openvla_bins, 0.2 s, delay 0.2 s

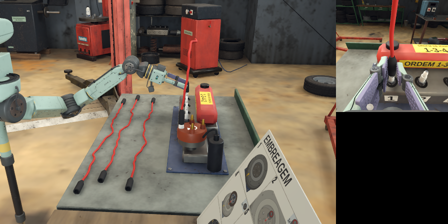R 67 -121 1430, 93 35 9, -5 36 -93, 17. Base. Camera 573, 1 -93 -38

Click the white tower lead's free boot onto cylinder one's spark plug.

129 134 131 128 126 131 0 128 128 128
